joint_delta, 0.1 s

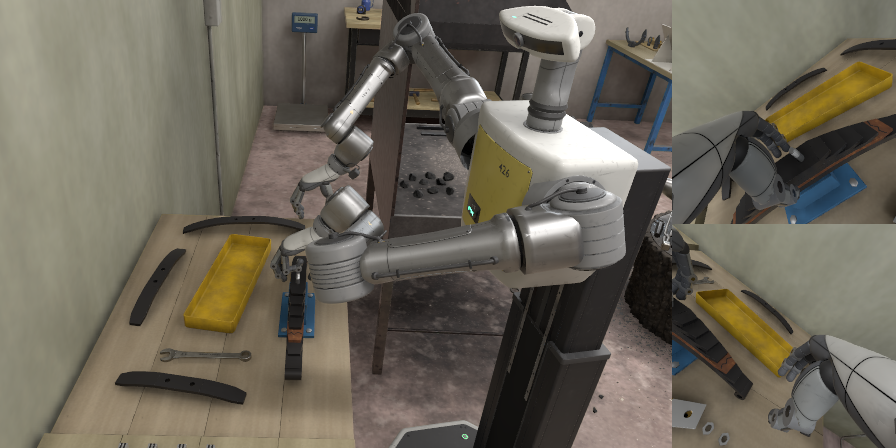R joints -10 109 -24 128 -145 34 -98, 389 -475 159, 0 0 -100, 98 -18 0, 50, tips 13 18 134, 25 84 136, 7 84 135, -12 84 132. L joints 78 2 -97 102 35 -87 115, 466 -230 131, -1 0 -100, -98 18 1, 49, tips 13 -18 134, 25 -83 135, 6 -83 135, -11 -44 71. Torso joints 814. Base. Camera 624 850 939, -19 -83 -52, -98 19 5

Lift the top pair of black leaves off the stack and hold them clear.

R500500500500500500500499t500500500i500500500m500500500 L492498493494491505502500t500500500i500500500m500500500r500500501 B500500500
